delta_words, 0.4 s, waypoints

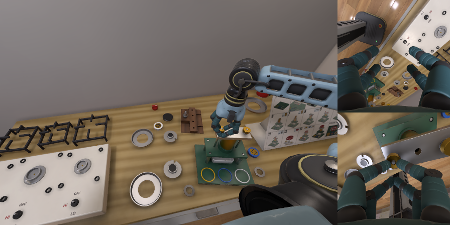R 192 428 326, -2 100 -7, 95 0 -32, 8, tips 17 -12 128, 19 12 128, -19 6 130, -19 -4 130. L -331 245 25, 0 100 0, -74 0 67, 49, tips 19 33 131, 19 -33 131, -19 -33 131, -19 33 131. Base. Head -29 46. Camera 669, 0 72 70, 100 0 0

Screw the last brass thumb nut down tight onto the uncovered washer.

R left 1 down 2 tipnear 1 cw 1 open 32t502484503i500517503m500518501r500480501 L away 1 open 1t500500500i500500500m500500500r500500500 B500500500 E501500
